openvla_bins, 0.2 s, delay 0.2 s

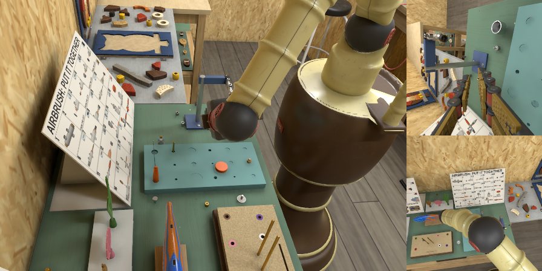R 18 -50 902, -16 -8 98, 16 98 10, 15. Base. Camera 713, 10 -73 -68

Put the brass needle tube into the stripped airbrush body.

106 137 127 88 129 122 29 128 128 128
